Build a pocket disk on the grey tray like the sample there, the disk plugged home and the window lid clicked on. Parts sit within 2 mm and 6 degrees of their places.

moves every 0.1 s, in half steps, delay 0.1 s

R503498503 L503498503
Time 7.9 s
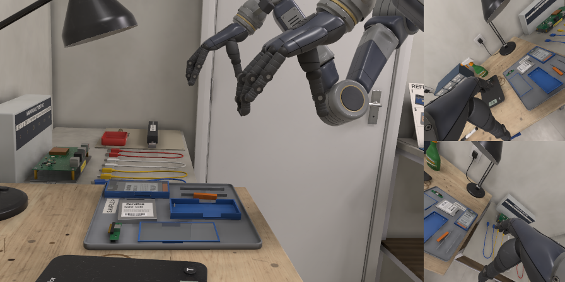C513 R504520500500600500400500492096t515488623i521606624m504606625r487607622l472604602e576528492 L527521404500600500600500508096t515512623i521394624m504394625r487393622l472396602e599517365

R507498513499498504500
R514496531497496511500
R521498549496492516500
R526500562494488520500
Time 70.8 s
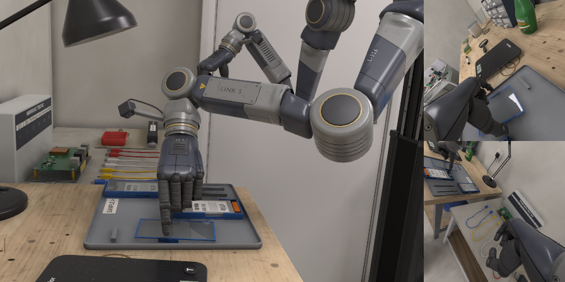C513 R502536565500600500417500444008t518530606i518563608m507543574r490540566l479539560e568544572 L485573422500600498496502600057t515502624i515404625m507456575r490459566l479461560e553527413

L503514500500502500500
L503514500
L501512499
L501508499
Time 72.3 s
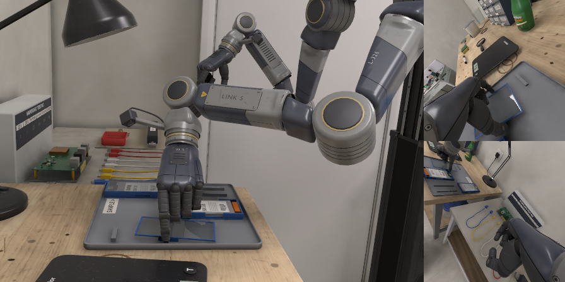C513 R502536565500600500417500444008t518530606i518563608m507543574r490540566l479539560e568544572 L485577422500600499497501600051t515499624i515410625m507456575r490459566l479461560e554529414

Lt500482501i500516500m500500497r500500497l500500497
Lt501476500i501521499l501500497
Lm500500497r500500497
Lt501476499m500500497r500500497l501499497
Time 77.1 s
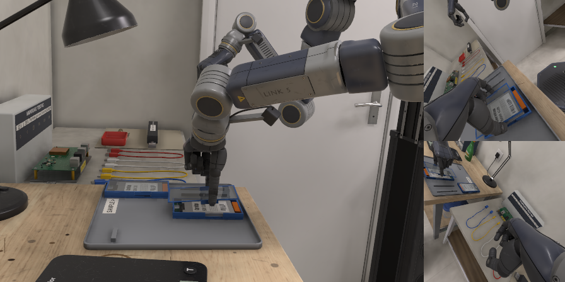C513 R502536565500600500417500444008t518530606i518563608m507543574r490540566l479539560e568544572 L503569449500600502509502400049t515498624i515412625m507455563r490457556l478459551e564499380

hold
hold
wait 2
L510510499497498514500
L518520499494496528500
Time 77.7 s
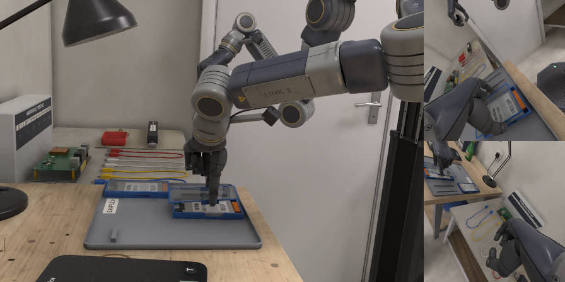C513 R502536565500600500417500444008t518530606i518563608m507543574r490540566l479539560e568544572 L503570448499600502510502400049t515498624i515412625m507455563r490457556l478459551e565499380

L518518501497496525500
L510512501500498514500
L504508501500500506500
Le499496499
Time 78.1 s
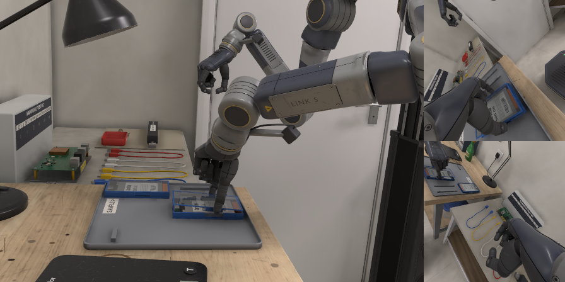C513 R503535565500600500417500444008t518530606i518563608m507543574r490540566l479539560e568544572 L506573448484599499512501401049t515498624i515412625m507455563r490457556l478459551e573502378

L506500500
L508500500
L506500500500500494500
L503500500501500487500
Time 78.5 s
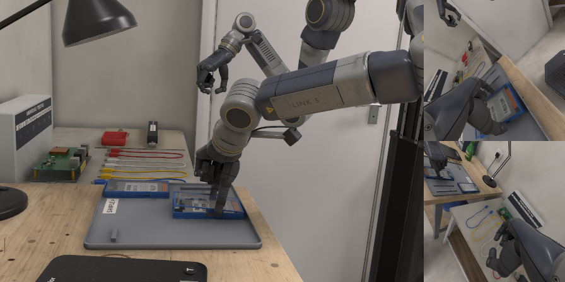C513 R502536565500600500417500444008t518530606i518563608m507543574r490540566l479539560e568544572 L506574448484599499512501401049t514498624i515412625m507455563r490457556l478459551e573501378

L500504500501500487500
L499506501500500492500
hold
hold
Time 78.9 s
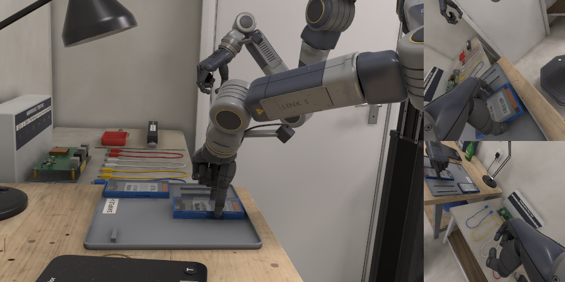C513 R502536565500600500417500444008t518530606i518563608m507543574r490540566l479539560e568544572 L506575448492600500512501401049t514497624i515412625m507455563r490457556l478459551e570501379

hold
Lt501489500i501511500
Lt500501500i500501500
Lt500501500i500498500
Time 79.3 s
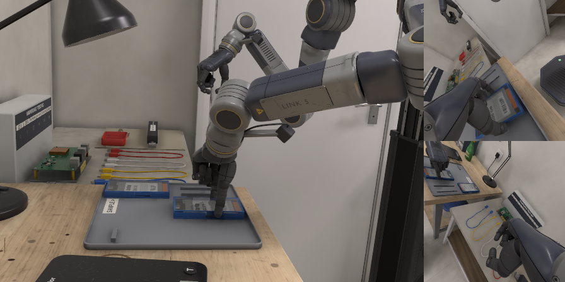C513 R502536565500600500417500444008t518530606i518563608m507543574r490540566l479539560e568544572 L506575448492600500512501401050t514498624i515411625m507455563r490457556l478459551e570501379

Lt500502500i500497500
Lt500503500i500496500
Lt500506500i500493500m500501503r500501502l500501501
Lt500504500m500501507r500503503l501503503
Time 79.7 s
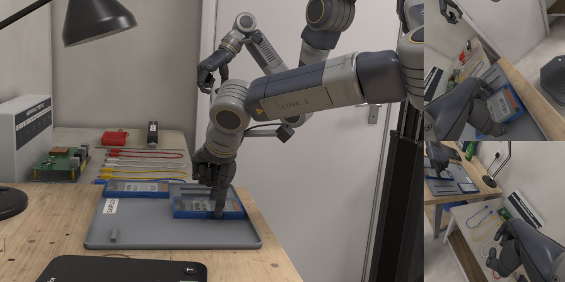C513 R502536565500600500417500444008t518530606i518563608m507543574r490540566l479539560e568544572 L506575448492600500512501401055t514502624i515407625m507455563r490457556l478459551e570501379

Lt501502500m500502507r500502506l501502505
Lm500501507r500501504
Lm500500505r500500503l500500502
Lr500500502l500499503
